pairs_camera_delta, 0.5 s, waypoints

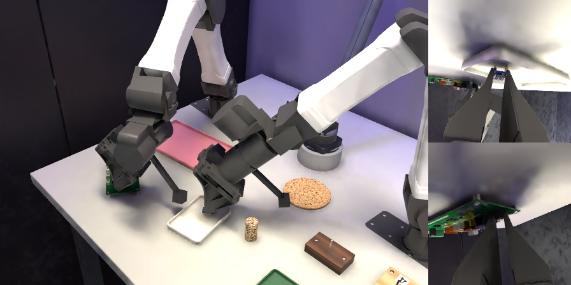R -194 89 908, -66 47 59, -32 53 -78, 11. L -6 127 856, -69 53 49, -16 55 -82, 14. Camera 1466, 1 -83 -56

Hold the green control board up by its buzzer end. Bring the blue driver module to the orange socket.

R: position x=+25 y=-42 z=-13 rotation rx=-0.4 ry=-5.5 rz=-4.1 grip=-10 | L: position x=+9 y=-11 z=-9 rotation rx=-0.3 ry=+1.3 rz=+0.0 grip=-9
